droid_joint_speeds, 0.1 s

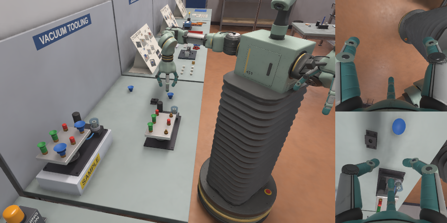R joints 86 69 -78 123 -128 121 78, 390 -342 133, 1 0 -100, -42 91 0, 60, tips 0 -38 146, 33 19 146, -33 19 146. L joints 134 68 -86 126 -110 152 -85, 267 325 346, 0 0 -100, 0 -100 0, 142, tips 0 82 147, 71 -41 147, -71 -41 147. Torso joints 370. Base. Camera 1018 503 700, -49 -66 -57, -80 60 1

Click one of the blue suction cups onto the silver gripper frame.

[-0.18, 0.45, -0.01, 0.22, 0.05, -0.24, -0.13, 0.58, 0.000, 0.000, 0.000, 0.000, 0.000, 0.000, 0.000, 0.000, 0.000, 0.00, 0.00, 0.00, 0.00, 0.00, 0.00, 0.00, 0.00, 0.000, 0.000, 0.000, 0.000, 0.000, 0.000, 0.000, 0.000, 0.000, 0.000, 0.000, 0.000, 0.00]
